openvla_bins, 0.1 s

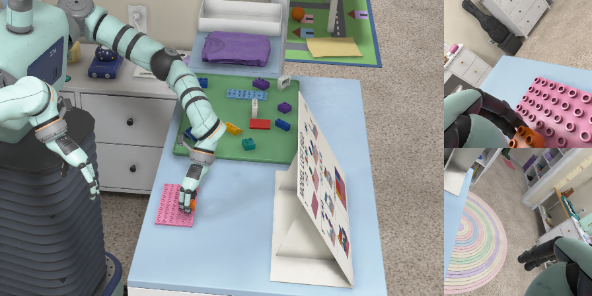R -299 74 1471, -2 81 59, 77 39 -51, 81, tips 13 -10 103, 18 89 104, 3 90 105. L -84 145 1808, -4 82 58, 34 -53 78, 24, tips 13 -19 104, 18 -57 105, 4 -55 105. Base. Camera 1204, 3 -81 -59

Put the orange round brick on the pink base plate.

128 128 128 128 128 128 255 128 128 128 128 128 128 128 128 128 128 126 127 127 128 127 33 127 138 131 129 122 130 128 126 129 128 128 128
